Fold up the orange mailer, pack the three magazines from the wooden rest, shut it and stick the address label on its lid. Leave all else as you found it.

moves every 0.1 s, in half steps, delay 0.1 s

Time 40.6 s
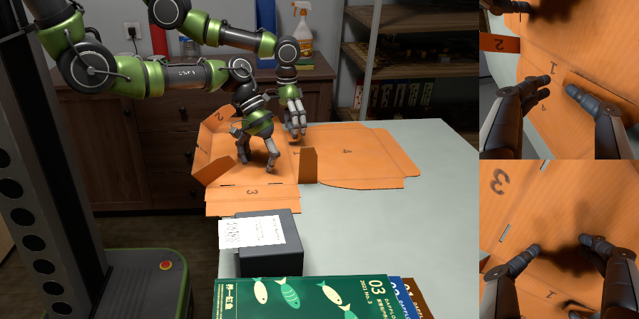C530 R508626459500600500429500570059t500461645i512537646m488537646e424548430 L537621491515574435483567572022t500517643i512479646m488479647e452537522

L502428537520478506500t500505502
Rm500501501 L504420556525478506500t500501501i500501500m500501500
Rt500492501 L499442564530490497500t500498500i500502500m500504499
Rm500501501 L496468566534510484500t500494498i500505499m500506498
Ri500502501 L489490562539524475500t500490497i500508498m500509497
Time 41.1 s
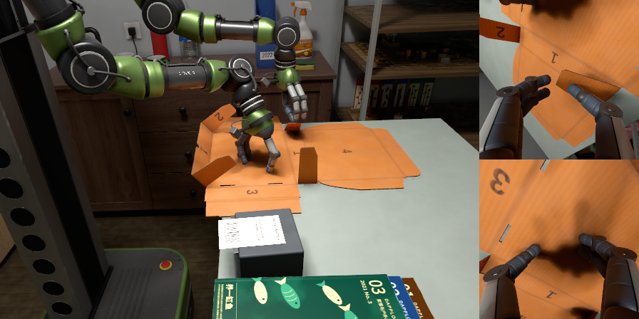C530 R508626459499600500429499570059t500462645i512538646m488538646e424549430 L538609500521583449474555579024t500521645i512480646m488480647e445541523

L489498561543532469500t500499500i500501500m500501500
L487502561545534468500t500501500i500500501
Rm500502501 L486504560543534469500t500499500i500501500m500502500
Rt500492502 L492502544531526477500t500502502i500499501m500498501
hold
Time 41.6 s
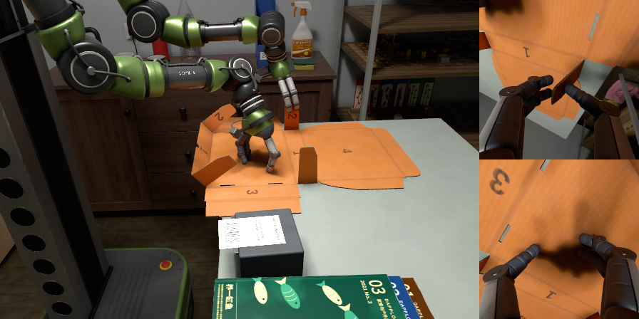C530 R508626459499600501429499570059t500461645i512538647m488537647e424549430 L535609513530590468502532595015t500516644i512484646m488484646e432547524

L500502509508506494500
Rt500491501 Lt500501500i500499500
Rt500491501
Rm500503500
Lt500497500i500502500m500503500
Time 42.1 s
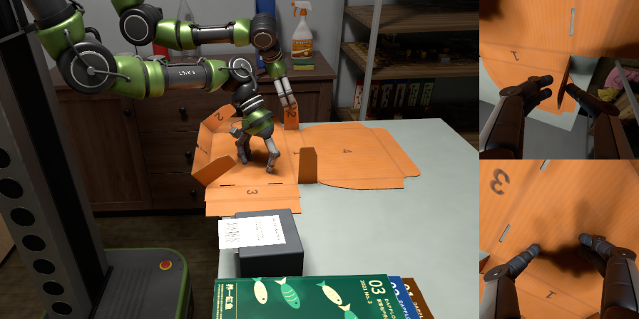C530 R508626459499600500429499570059t500461645i512538647m488537647e424549430 L535609515532590472508527596019t500519646i512483647m488482647e430548524

L503502501500502500500t500496499i500503499m500503499
L502502504502506499500t500498500i500502500m500503500
Ri500502500 Lt500495500i500505500m500505500
Rt500491501
Lt500496500i500505500m500505500
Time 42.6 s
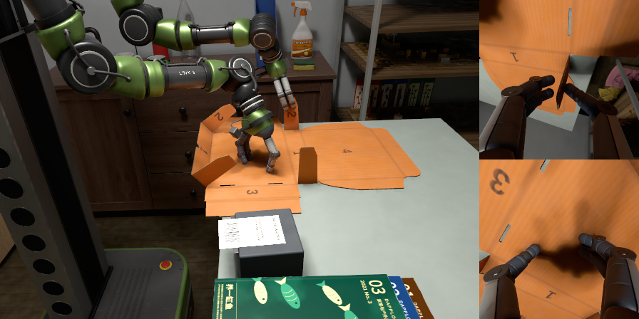C530 R508626459499600500429499570059t500461645i512538647m488538646e424549430 L535609515532591472510526596010t500514645i512487647m488487647e430548524

Rt500490501 Lt500495500i500505500m500505500
Lt500495500i500505500m500505500
Li500505500m500505500
Lt500499500i500502500m500505500
Lt500491496i500507497m500507497
Lt500482490i500514493m500513493
